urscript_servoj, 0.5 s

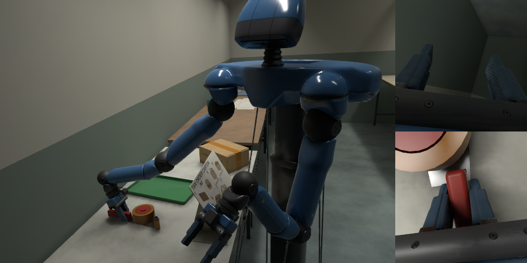R joints 52 42 40 4 -103 12, 399 -596 19, -17 33 -93, 89 45 0, 26. L joints -13 10 135 0 -95 12, 550 105 299, 74 -17 -65, 9 98 -16, 75. Torso joints 653. Base. Camera 979 617 850, -64 -71 -30, -72 69 -7
servoj([0.9049, 0.7286, 0.6923, 0.0737, -1.7952, 0.2013]) # right
rq_move(184) # right
servoj([-0.2318, 0.1742, 2.3534, -0.0010, -1.6623, 0.2159]) # left
rq_move(53) # left
set_torso([0.653])
set_base([0.000, 0.000, 0.0000])

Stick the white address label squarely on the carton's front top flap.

servoj([0.9056, 0.7347, 0.6791, 0.0770, -1.7952, 0.2005]) # right
rq_move(119) # right
set_base([0.000, 0.000, 0.0003])
